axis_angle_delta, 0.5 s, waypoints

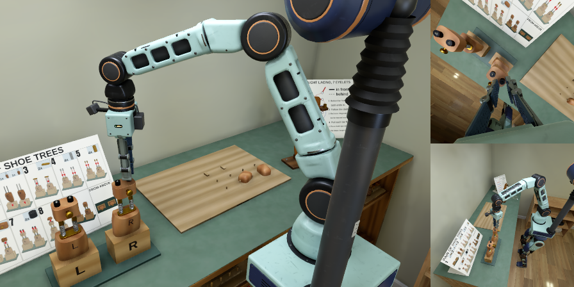R 465 278 297, 0 1 -100, 80 -60 0, 21. Base. Camera -309 594 811, 69 -55 -47, -61 -79 3

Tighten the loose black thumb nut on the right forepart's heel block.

position: 0.0 0.0 -0.4; rotation: 0.00 0.00 1.00 65.1
base: 0.0 0.0 0.0
